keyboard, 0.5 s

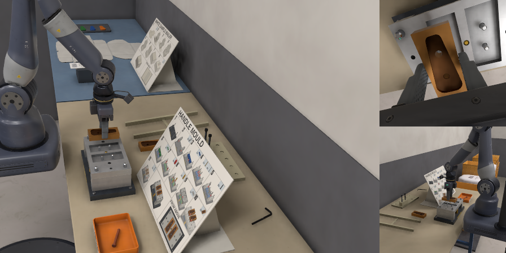R -246 744 1237, -4 100 4, 32 5 -95, 46. Base. Camera 899, 4 49 87, 100 -7 0

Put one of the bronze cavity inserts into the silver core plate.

> d21 f24 s61 x10
